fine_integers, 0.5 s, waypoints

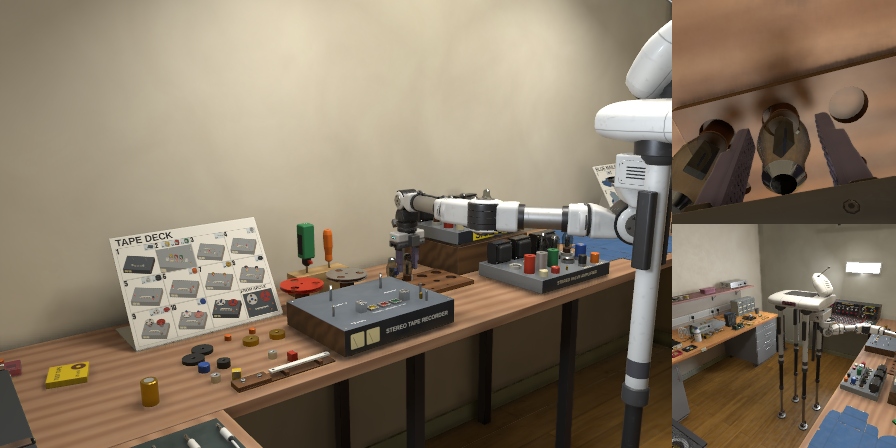R 890 178 56, 0 0 -100, -2 -100 0, 51. Base. Camera -560 1444 610, 81 -55 -21, -57 -82 -3
88962,17791,5636,31401,-297,27,5131,0,0,0

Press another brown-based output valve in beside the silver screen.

88906,17701,7185,31399,-365,28,2591,6,-11,-4
